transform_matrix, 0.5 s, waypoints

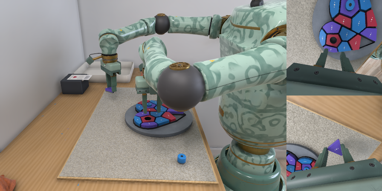R 617 -123 92, 0 -1 -100, 58 -82 1, 40. L 433 84 94, 0 -1 -100, -98 -20 0, 38. Base. Camera 427 756 454, 5 -91 -41, -100 -5 -1
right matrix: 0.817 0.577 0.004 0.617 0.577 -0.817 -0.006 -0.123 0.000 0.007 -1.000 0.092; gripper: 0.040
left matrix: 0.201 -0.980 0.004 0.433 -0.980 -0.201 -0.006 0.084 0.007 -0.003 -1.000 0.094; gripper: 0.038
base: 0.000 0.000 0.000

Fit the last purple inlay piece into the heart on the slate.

right matrix: 0.974 0.227 -0.007 0.439 0.227 -0.974 -0.001 -0.029 -0.007 0.000 -1.000 0.095; gripper: 0.030
left matrix: -0.064 -0.998 -0.005 0.375 -0.998 0.064 -0.005 0.193 0.005 0.004 -1.000 0.093
